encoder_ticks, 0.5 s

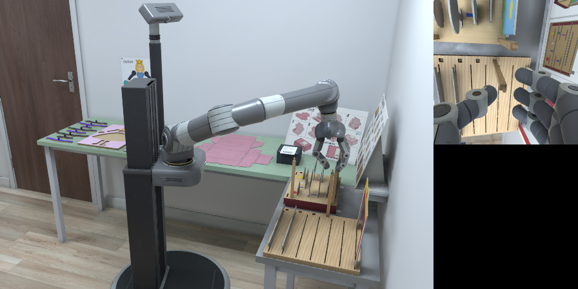R joints 58 64 94 78 -107 110 1, 694 -161 248, 17 -4 -98, 96 -23 18, 23, tips 0 -24 176, 30 21 178, 0 22 178, -30 22 178. Torso joints 645. Base. Camera 380 -1638 858, -9 93 -35, 100 9 0
2703,2775,3119,2939,831,3305,2059,23,0,-24,176,30,21,178,0,22,178,-30,22,178,645,0,0,2048

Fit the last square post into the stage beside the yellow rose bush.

2715,2814,3115,2982,811,3272,2100,4,0,-15,176,30,10,178,0,11,178,-30,12,178,646,0,0,2048
